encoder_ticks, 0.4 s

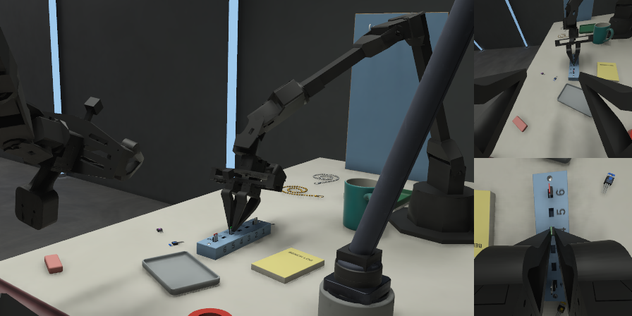R joints 48 18 107 30 43 114, 305 -91 36, -9 42 -91, 99 8 -6, 3. L joints 35 -18 139 100 34 50, 304 164 209, 31 -89 -34, -94 -24 -23, 66. Camera -307 598 367, 65 -73 -21, -75 -67 2
2597,2256,3267,2390,2538,3345,3,2441,1840,3631,3187,2440,2613,66

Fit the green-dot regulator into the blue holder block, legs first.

2598,2257,3265,2387,2539,3350,44,2441,1840,3631,3187,2440,2613,66
